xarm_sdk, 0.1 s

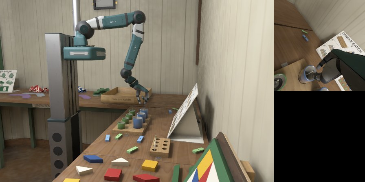R 413 105 132, 1 0 -100, 97 25 1, 6, tips 15 32 124, 15 62 125, 6 44 75. Base. Camera 534 -1296 456, -11 98 -17, 99 11 0
arm.set_servo_cartesian([413.2, 105.1, 132.0, 179.6, 0.0, 104.2])
arm.set_gripper_position(54)
arm.move_thumb(14.8, 31.6, 124.2)
arm.move_index(15.4, 61.5, 125.2)
arm.move_middle(6.1, 43.9, 74.5)
base.move(0.0, 0.0, 0.0)

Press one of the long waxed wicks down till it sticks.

arm.set_servo_cartesian([411.1, 104.6, 129.9, 179.6, 0.0, 104.3])
arm.set_gripper_position(58)
arm.move_thumb(14.7, 31.4, 124.3)
arm.move_index(15.0, 62.2, 125.3)
arm.move_middle(6.0, 43.8, 74.3)
base.move(-0.2, 0.0, 0.0)
